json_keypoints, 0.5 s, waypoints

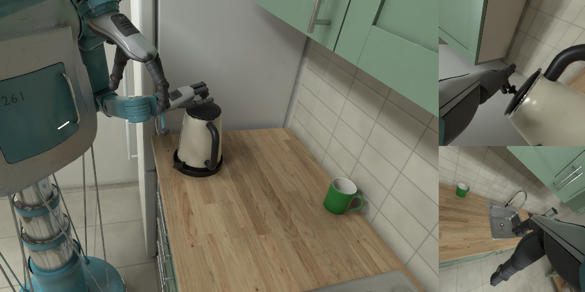R 409 21 447, 0 0 -100, 100 0 0, 96, tips 15 -12 123, 21 106 124, 4 106 125. L 301 421 219, 10 77 -63, -36 -56 -75, 0, tips 65 -95 80, 23 -83 104, 5 -84 111. Camera 767 -378 713, -34 75 -57, 87 48 11
{"right": {"points": [408.5, 21.2, 566.9, 350.5, 21.3, 446.9, 466.5, 21.4, 447.0], "thumb": [15.0, -12.0, 123.1], "index": [21.2, 105.6, 124.3], "middle": [4.0, 106.3, 125.3]}, "left": {"points": [288.7, 328.9, 294.5, 297.6, 415.8, 211.6, 304.7, 427.0, 226.6], "thumb": [64.8, -95.3, 80.0], "index": [22.9, -82.9, 104.2], "middle": [5.2, -84.1, 110.6]}}

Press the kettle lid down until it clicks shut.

{"right": {"points": [409.2, 21.9, 566.6, 351.2, 22.0, 446.6, 467.2, 22.0, 446.7]}, "left": {"points": [289.5, 329.3, 279.1, 297.5, 415.7, 195.7, 304.8, 427.0, 210.5], "thumb": [64.1, -95.6, 80.5], "index": [23.0, -76.7, 104.9], "middle": [5.2, -84.2, 110.6]}}
